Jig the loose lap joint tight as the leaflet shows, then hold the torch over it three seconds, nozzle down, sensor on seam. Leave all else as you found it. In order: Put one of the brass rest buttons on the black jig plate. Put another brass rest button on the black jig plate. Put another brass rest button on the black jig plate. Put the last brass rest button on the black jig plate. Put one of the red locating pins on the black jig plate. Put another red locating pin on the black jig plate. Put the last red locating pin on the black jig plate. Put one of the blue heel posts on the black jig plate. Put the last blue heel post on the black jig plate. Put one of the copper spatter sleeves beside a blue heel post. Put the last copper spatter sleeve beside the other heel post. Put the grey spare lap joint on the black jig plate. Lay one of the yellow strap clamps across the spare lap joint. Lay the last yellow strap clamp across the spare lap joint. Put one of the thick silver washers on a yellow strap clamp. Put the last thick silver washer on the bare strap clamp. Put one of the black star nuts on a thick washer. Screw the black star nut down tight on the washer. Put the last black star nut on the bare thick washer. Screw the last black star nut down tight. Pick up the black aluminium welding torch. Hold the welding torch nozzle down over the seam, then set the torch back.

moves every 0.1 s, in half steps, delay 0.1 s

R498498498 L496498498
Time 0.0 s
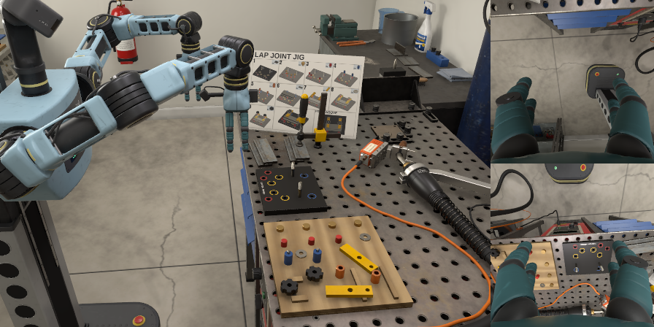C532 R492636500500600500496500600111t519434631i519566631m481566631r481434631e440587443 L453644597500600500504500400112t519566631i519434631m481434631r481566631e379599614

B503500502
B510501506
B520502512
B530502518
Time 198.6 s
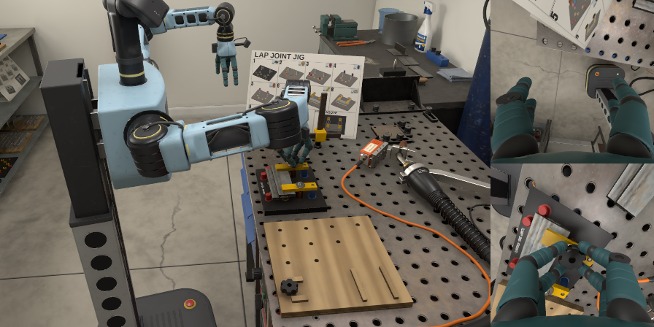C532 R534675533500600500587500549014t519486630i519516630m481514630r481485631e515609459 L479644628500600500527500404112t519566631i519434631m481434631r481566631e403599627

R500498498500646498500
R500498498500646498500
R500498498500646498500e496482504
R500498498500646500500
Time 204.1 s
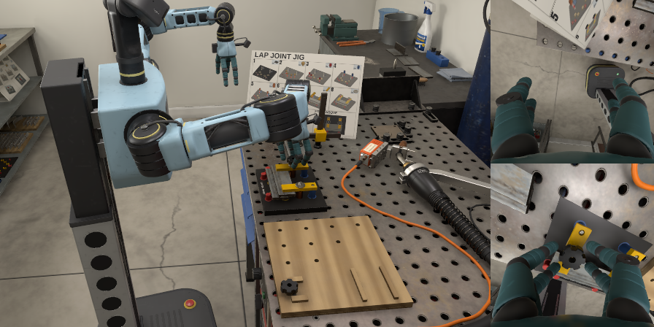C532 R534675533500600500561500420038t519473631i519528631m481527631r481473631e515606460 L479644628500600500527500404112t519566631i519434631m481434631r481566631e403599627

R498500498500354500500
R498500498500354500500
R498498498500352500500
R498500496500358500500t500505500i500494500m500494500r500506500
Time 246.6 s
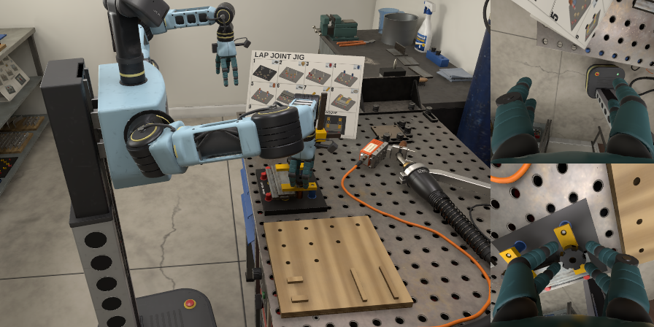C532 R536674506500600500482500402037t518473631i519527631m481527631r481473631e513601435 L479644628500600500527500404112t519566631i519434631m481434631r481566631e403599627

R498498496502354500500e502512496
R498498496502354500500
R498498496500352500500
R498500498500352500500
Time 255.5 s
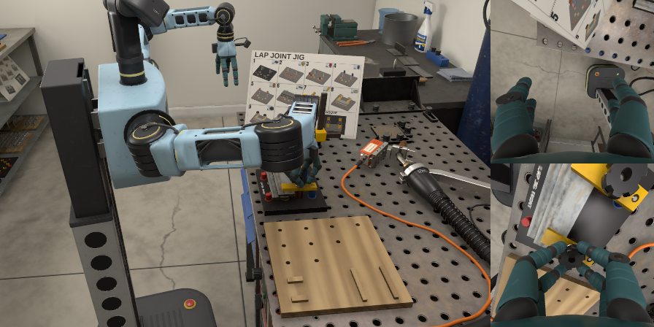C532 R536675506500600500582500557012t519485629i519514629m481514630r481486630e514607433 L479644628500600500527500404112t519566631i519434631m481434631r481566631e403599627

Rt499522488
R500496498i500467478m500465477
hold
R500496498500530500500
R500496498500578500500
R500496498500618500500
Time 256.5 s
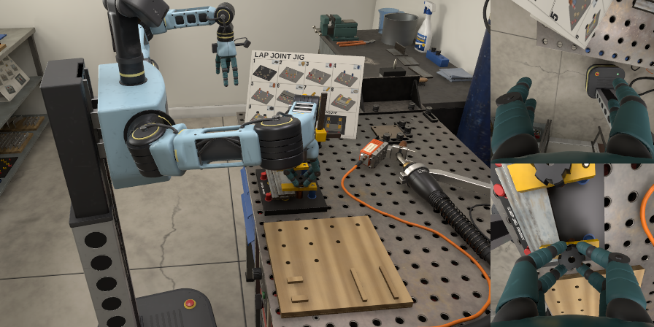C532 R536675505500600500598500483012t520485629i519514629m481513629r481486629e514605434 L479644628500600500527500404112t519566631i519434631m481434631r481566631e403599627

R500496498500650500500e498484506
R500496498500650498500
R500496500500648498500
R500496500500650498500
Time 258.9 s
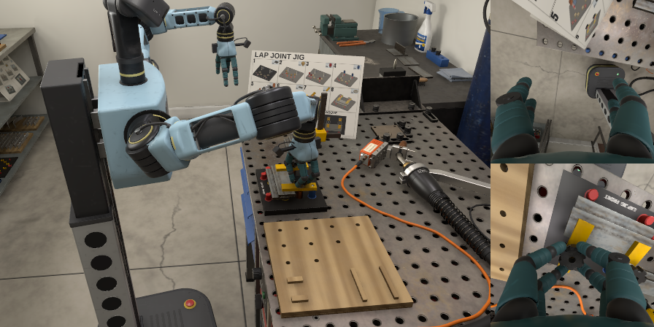C532 R536675506500600501456499590013t519484629i519513629m481515630r481487629e511592438 L479644628500600500527500404112t519566631i519434631m481434631r481566631e403599627

R500496496500542500500
R500496496498540500500
hold
R500496496500520500500i501468480m501463475r501531480
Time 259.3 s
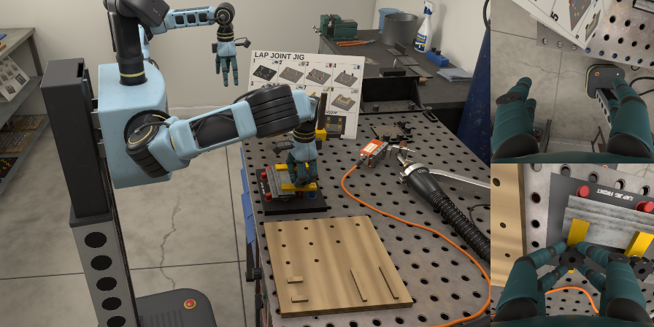C532 R536675506500600500472500596013t519484629i519513629m481515630r481487629e510592439 L479644628500600500527500404112t519566631i519434631m481434631r481566631e403599627

hold
hold
hold
R500496496500524500500
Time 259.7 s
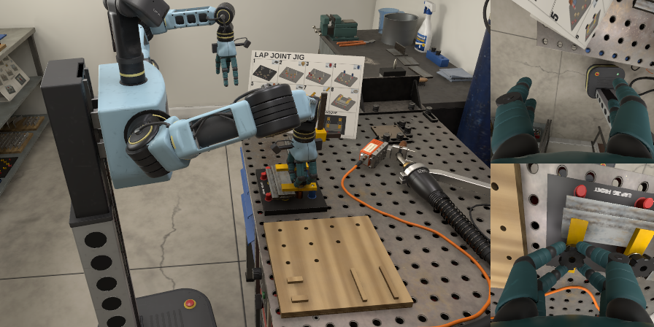C532 R536675506500600501475499597013t519484629i519513629m481515630r481487629e510591439 L479644628500600500527500404112t519566631i519434631m481434631r481566631e403599627

R500496496500536500500
R500496496498542500500
R500496496498540500500
R500496496500530500500
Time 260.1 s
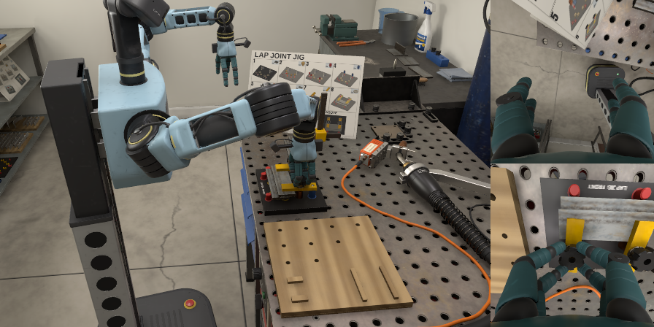C532 R536675506500600500488500599013t519483629i519513629m481515630r481487629e510591439 L479644628500600500527500404112t519566631i519434631m481434631r481566631e403599627

hold
R500496496500514500500
hold
hold
R500496496500532500500
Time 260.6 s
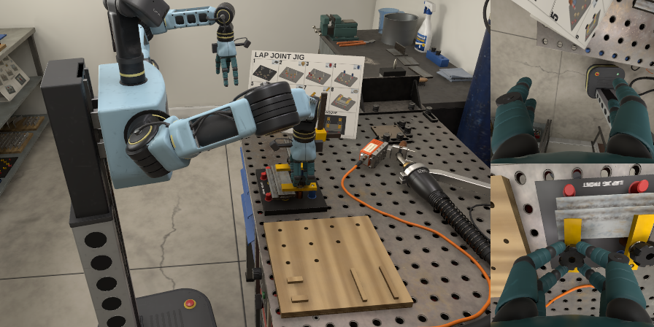C532 R536675506500600500494500600013t519483629i519513629m481515630r481488629e510591439 L479644628500600500527500404112t519566631i519434631m481434631r481566631e403599627

R500496496500548500500
R500496496500546500500
Ri500468478r500532478
Rt499523488i500466477m500463475r500534477
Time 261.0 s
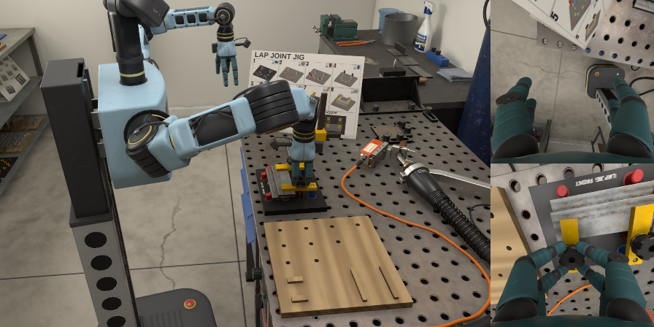C532 R536675506500600500508500600009t520486628i519512629m481514629r481488629e510590440 L479644628500600500527500404112t519566631i519434631m481434631r481566631e403599627

R500496496500518500500
hold
hold
hold
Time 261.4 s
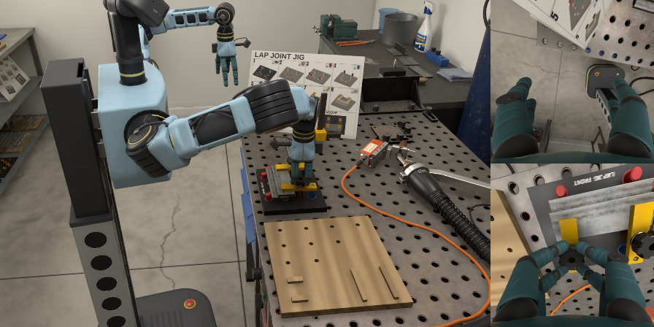C532 R536675506500600500509500600007t521489628i519512629m481513629r481488629e510590440 L479644628500600500527500404112t519566631i519434631m481434631r481566631e403599627

Rt498520489i500467478m500464476
Rt499514493i500475485m500472483r500526484
Rt499500500i500494497m500492496r500507497
Rt499488503i500511502m500510501r500490502
Rt499486503i500515503m500513502r500486502
Rt499486503i500514502m500513502r500485502
Rt497491501m500508501r500489501
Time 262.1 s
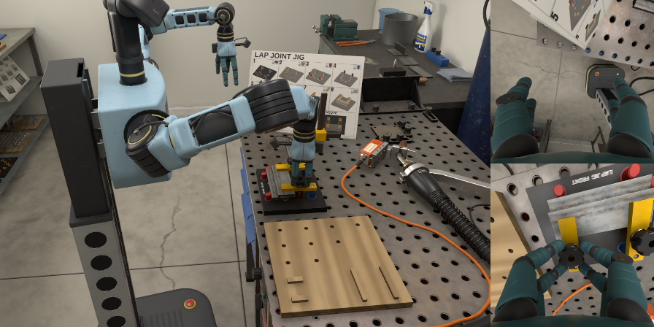C532 R537675506500600500513500599025t521479630i519521631m481520630r481481630e510590440 L479644628500600500527500404112t519566631i519434631m481434631r481566631e403599627

Rt498498500i500502500m500502500r500497500
R500496500t499502500i500499500r500501500
R500478498500498500500
R504454496500490500500t500502500
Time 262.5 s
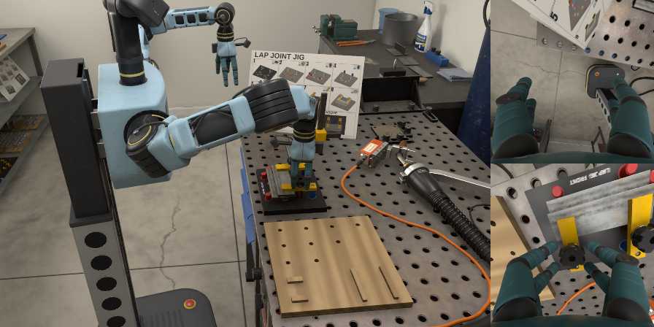C532 R536675505500600500517500599038t518472631i519527631m481527631r481472631e510589440 L479644628500600500527500404112t519566631i519434631m481434631r481566631e403599627

R518432493498468500500r500501500
R535422490496442498500t500495500i500504500m500504500r500496500
R553428486494422498500t500483500i500516500m500516500r500484500
R567442483492414496500i500516500m500516500r500484500
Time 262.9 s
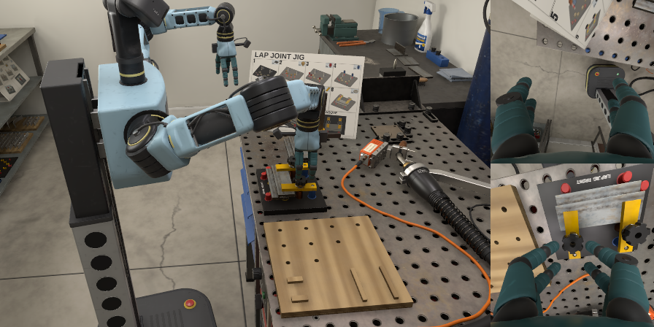C532 R539665505500600499501501600037t519473631i519527631m481527631r481473631e508587439 L479644628500600500527500404112t519566631i519434631m481434631r481566631e403599627

R575458481492410496500
R575468481494408494500e507510514
R575476479494408494500
R575480479496410492500
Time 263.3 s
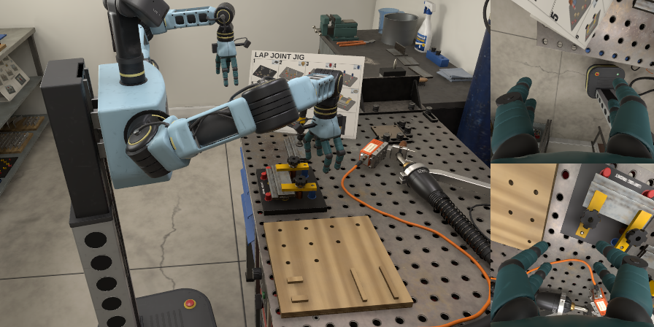C532 R552657502503600497451505587068t519458631i519542631m481542631r481458631e509589440 L479644628500600500527500404112t519566631i519434631m481434631r481566631e403599627

R577484479496410490500
R579486480498410490500
R581486480498408490500
R583486478500410490500
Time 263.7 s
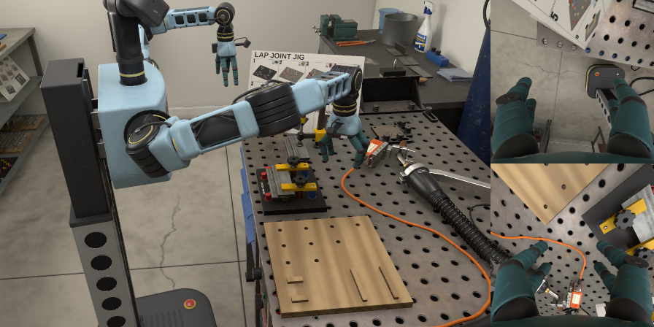C532 R565654500509600499414509549069t519457631i519543631m481543631r481458631e511592441 L479644628500600500527500404112t519566631i519434631m481434631r481566631e403599628

R585486478500412490500
R585490476502416490500
R573500479502432492500
R557510485502452492500
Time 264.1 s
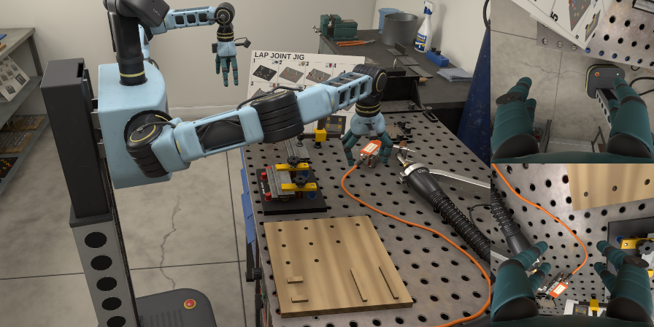C532 R580651496512599505401512500069t519457631i519543631m481543631r481458631e513597445 L479644628500600500527500404112t519566631i519434631m481434631r481566631e403599628

R535512490500472494500
hold
hold
R498500498
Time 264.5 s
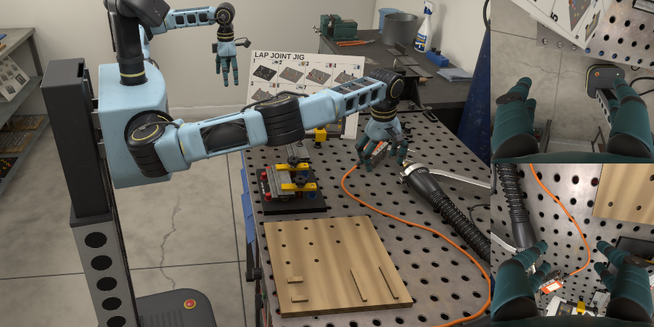C532 R587653495513599509404515478069t519457631i519543631m481543631r481458631e515601449 L480644628500600500527500404112t519566631i519434631m481434631r481566631e403599628

hold
hold
hold
R498498494 B500500501
R498498492 B500500502
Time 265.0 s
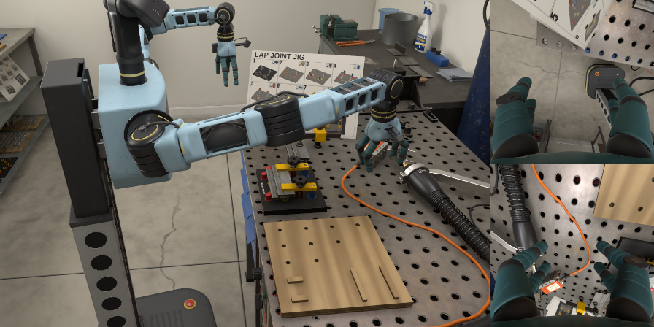C532 R587653495514599508404516477069t519457631i519543631m481543631r481458631e515601449 L479644628500600500527500404112t519566631i519434631m481434631r481566631e403599628

R496498490500502500500 B500500503
R497500488 B500499504
R495500484 B500499505
R495500480500504500500 B500500506
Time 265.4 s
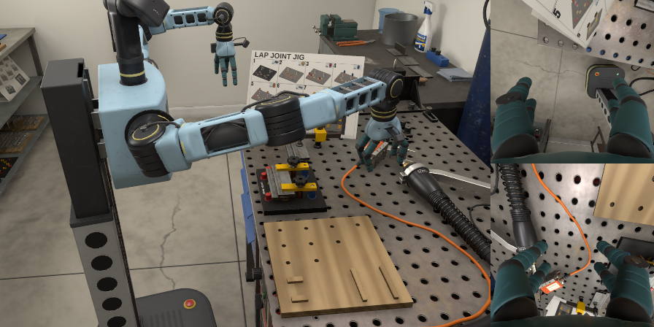C532 R588653495514599508404516477069t519457631i519543631m481543631r481458631e515601449 L478644629500600500528500404112t519566631i519434631m481434631r481566631e402599627

R495498476 B501500507
R495498476500504500500 B501499509
R495500472500504500500 B500499510
R495500468502506500500 B500499510
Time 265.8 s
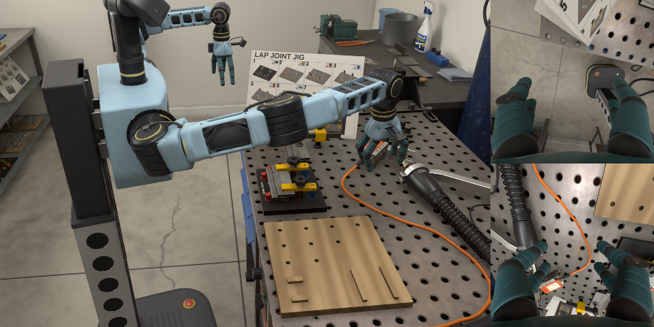C532 R588653496514599508404516477069t519457631i519543631m481543631r481458631e516601447 L475644630500600500531500405112t519566631i519434631m481434631r481566631e400599627

R492498464502506500500 B501499511
R494498464500506500500 B501499512
R494500462500506502500 B500499513
R494500458500508502500 B500498514
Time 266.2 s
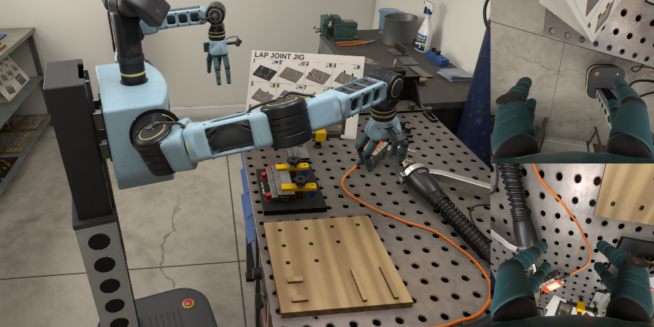C532 R588653495514599509404516477069t519457631i519543631m481543631r481458631e518600445 L471644631500600500534500406112t519566631i519434631m481434631r481566631e396599626

R492498456500508500500 B501498515
R492498452500508500500 B501499516
R494500450500508500500 B501499517
R492500450500508500500 B501498517
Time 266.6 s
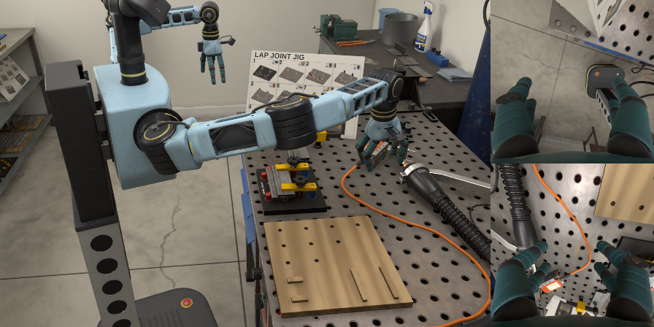C532 R588653496514599509404516477069t519457631i519543631m481543631r481458631e520599442 L465644633500600500538500408112t519566631i519434631m481434631r481566631e391599624

R490500448500510500500e490492461 B501498518
R491500444500510500500 B501498519
R491498442500510502500 B501498520
R491498440500510502500 B501498520
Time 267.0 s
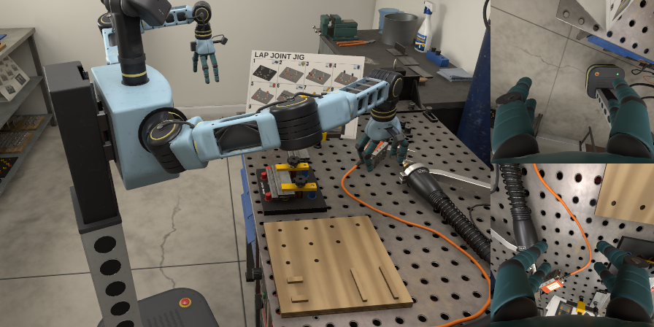C532 R588653496515599509404516477069t519457631i519543631m481543631r481458631e522598440 L459644635500600500544500410112t519566631i519434631m481434631r481566631e385599622

R491500440500510502500 B501499521
R491498438500510500500 B501499521
R491498436500512500500 B501498522
R489498433500512500500 B501497522
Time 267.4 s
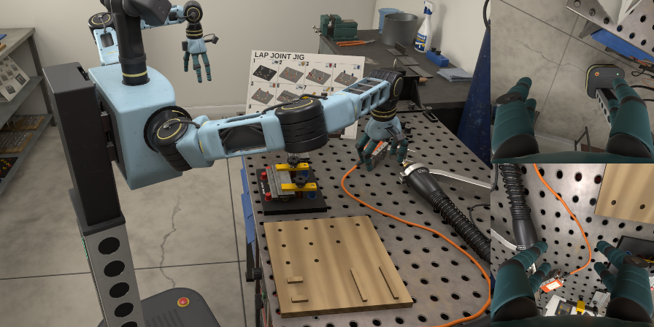C532 R588653496514599509404516477069t519457631i519543631m481543631r481458631e525598438 L450644637500600500549500413112t519566631i519434631m481434631r481566631e378599619

R491500432500512500500 B501498523
R491500432500512500500 B501498523
R489500431498512502500 B501498524
R489498431498512502500 B501498524
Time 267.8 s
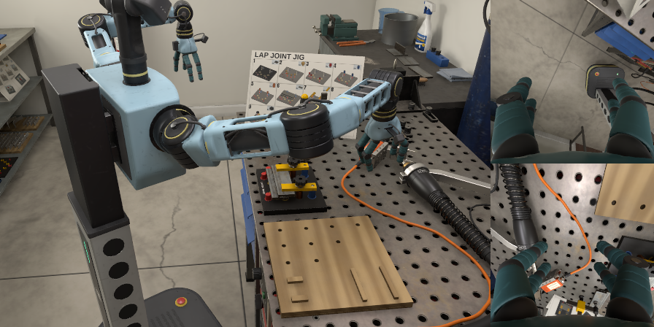C532 R588653496515598509404516477069t519457631i519543631m481543631r481458631e527600435 L442644639500600500555500417112t519566631i519434631m481434631r481566631e370599616

R489500429500512502500 B501498524
R489498427500512500500 B501498524
R489500427500512500500 B501498525
R489498427498512500500 B501497525
